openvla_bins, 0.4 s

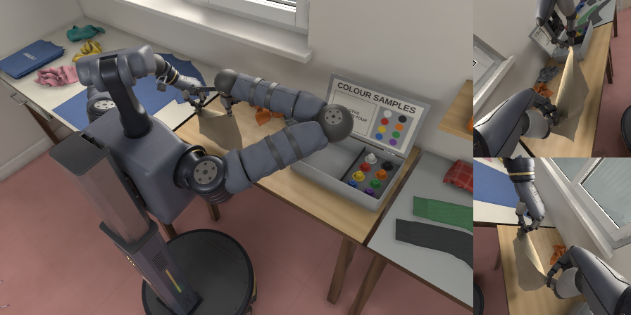R -22 -156 1136, 11 66 74, -3 -74 67, 0, tips 15 41 123, 16 55 124, 7 45 63, -10 43 56, -22 42 51. L -154 -197 1267, 11 66 74, -98 18 -2, 0, tips 17 -49 120, 24 -56 124, 5 -55 124, -10 -43 56, -22 -41 51. Base. Camera 1006, -11 -66 -75

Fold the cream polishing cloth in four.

136 130 142 128 128 128 0 128 128 128 128 128 128 128 128 128 128 128 128 128 128 128 137 135 144 128 128 128 0 128 128 128 128 128 128 128 128 128 128 128 128 128 128 128 128 128 128
